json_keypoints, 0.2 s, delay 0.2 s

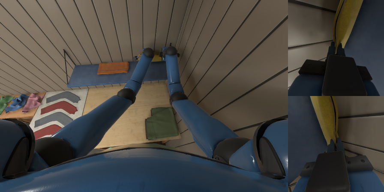R 844 -157 450, 78 8 -62, 62 7 78, 9. L 830 -10 449, 78 8 -62, -62 -7 -79, 10. Base. Head 0 58. Camera 100 0 968, 53 0 -85, 0 -100 0
{"right": {"points": [750.2, -166.3, 524.4, 834.7, -157.7, 438.3, 852.8, -155.8, 461.2]}, "left": {"points": [736.1, -20.0, 523.3, 820.5, -11.3, 437.0, 839.2, -9.2, 460.9]}, "base": [0.0, 0.0, 0.000], "head": [0.000, 1.012]}

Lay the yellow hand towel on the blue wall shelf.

{"right": {"points": [722.4, -168.5, 502.6, 798.2, -161.3, 409.0, 815.9, -159.3, 426.9]}, "left": {"points": [707.5, -23.3, 502.0, 783.5, -15.6, 408.5, 801.5, -13.6, 426.9]}, "base": [0.0, 0.1, 0.000]}
